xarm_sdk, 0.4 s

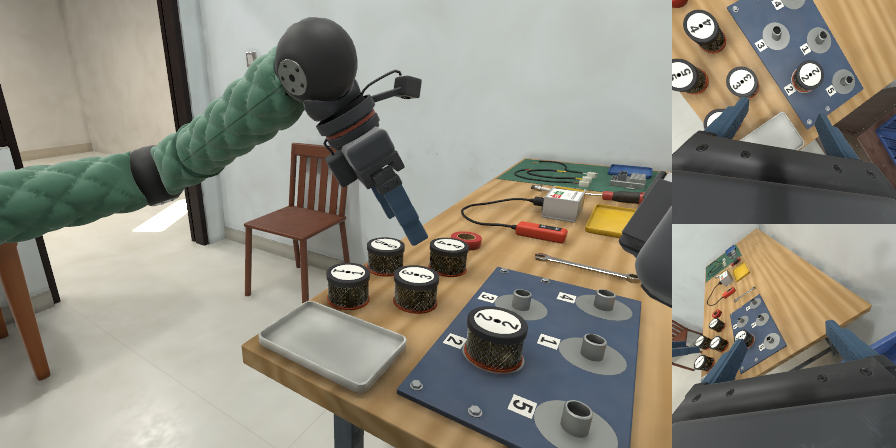R 506 -532 245, 87 -5 -49, -17 -97 -19, 110. L 693 -199 170, 37 -32 -88, -62 -79 3, 93. Camera 290 -478 340, 67 66 -34, 69 -72 -2
right.set_servo_cartesian([505.5, -531.5, 245.1, -158.7, -58.1, -28.2])
right.set_gripper_position(850)
left.set_servo_cartesian([693.3, -199.0, 169.6, 178.1, -28.9, -37.1])
left.set_gripper_position(719)

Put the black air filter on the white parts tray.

right.set_servo_cartesian([505.3, -531.3, 245.1, -158.7, -58.2, -28.2])
left.set_servo_cartesian([709.7, -281.0, 126.2, 180.2, -27.7, -39.6])
